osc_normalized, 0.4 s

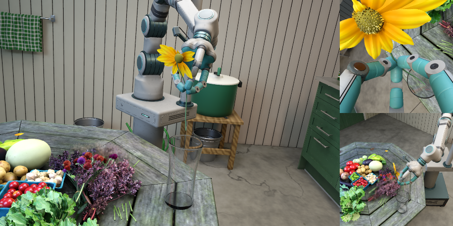R 419 596 1148, 69 40 -61, -32 -59 -74, 1, tips 0 -9 178, 10 6 178, -9 5 178. Camera 1110 1178 1365, -69 -64 -32, -70 71 10

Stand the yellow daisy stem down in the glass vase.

[-0.080, 0.146, -0.009, -0.128, -0.109, 0.185, 1.00, 0.000, 0.000, 0.000, 0.000, 0.000, 0.000, 0.000, 0.000, 0.000]
